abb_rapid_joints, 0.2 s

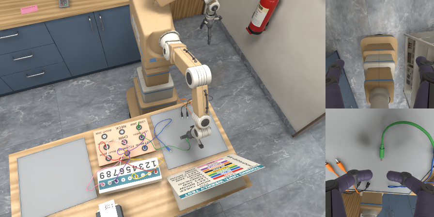R joints -8 120 -84 86 3 52 -94, 35 -644 77, -5 33 -94, -99 -14 0, 22, tips 0 -20 131, 0 19 131. L joints 118 -14 -103 78 -76 29 -87, 347 -18 188, 0 0 -100, 0 -100 0, 126, tips 0 75 146, 0 -74 147. Torso joints 532. Base. Camera -286 -1076 1310, 16 45 -88, 96 -27 3
T_ROB_R: MoveAbsJ [-8.1,119.5,-84.1,86.3,3.2,51.8,-93.8], vmax, fine, tool0;
T_ROB_R: g_MoveTo 22.3;
T_ROB_R: Set_thumb [0.0,-19.9,130.5];
T_ROB_R: Set_index [0.0,19.0,130.5];
T_ROB_L: MoveAbsJ [117.5,-14.2,-102.8,78.2,-76.0,29.2,-86.9], vmax, fine, tool0;
T_ROB_L: g_MoveTo 126.1;
T_ROB_L: Set_thumb [0.0,74.6,146.0];
T_ROB_L: Set_index [0.0,-74.0,146.6];
Set_torso [531.7];
Set_base [0.0,0.0,0.0];

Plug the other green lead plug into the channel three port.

T_ROB_R: MoveAbsJ [-8.7,116.5,-83.9,85.7,3.4,49.1,-94.5], vmax, fine, tool0;
T_ROB_R: g_MoveTo 22.1;
T_ROB_R: Set_index [0.0,19.2,130.9];
Set_base [0.0,0.1,0.0];
